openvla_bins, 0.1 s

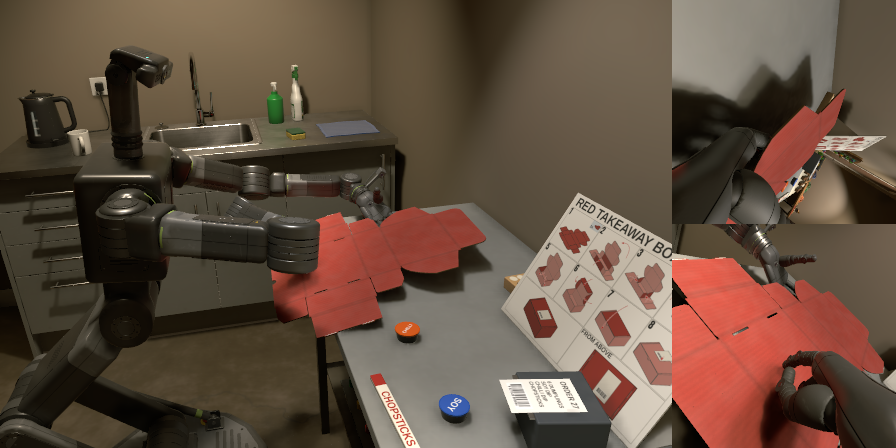R -103 109 1405, 16 87 46, 88 -34 34, 0, tips 32 78 94, 28 110 121, 5 40 64, -10 38 59, -22 37 54. L 148 -47 1546, 16 -3 -99, -56 -82 -7, 96, tips 15 12 123, 21 -107 124, 4 -106 125, -13 -107 122, -28 -105 102. Base. Camera 1530, -3 -92 -40

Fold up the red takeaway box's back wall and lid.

139 132 129 131 124 119 0 128 128 128 128 128 128 128 128 128 128 128 128 128 128 128 128 128 128 128 128 128 255 128 128 128 128 128 128 128 128 128 128 128 128 128 128 128 128 128 128
